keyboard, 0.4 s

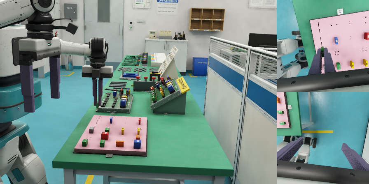R -250 219 774, 0 100 0, -19 0 -98, 128. L -170 366 1277, 0 100 0, 100 0 -4, 8. Base. Camera 1280, 1 24 97, 100 -3 0

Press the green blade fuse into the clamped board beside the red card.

L> d15 r1 w102 x8
